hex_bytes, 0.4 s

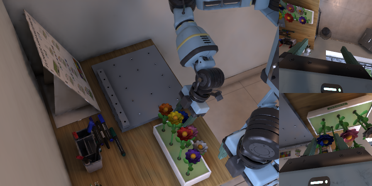R 149 1016 611, -36 92 -16, 40 0 -92, 59. L 220 711 269, 0 100 0, 42 0 -91, 110. Base. Camera 1178, -1 81 58, 100 1 0

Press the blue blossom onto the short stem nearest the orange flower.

7F87FE7AB800800800684800800800800800800000800800800
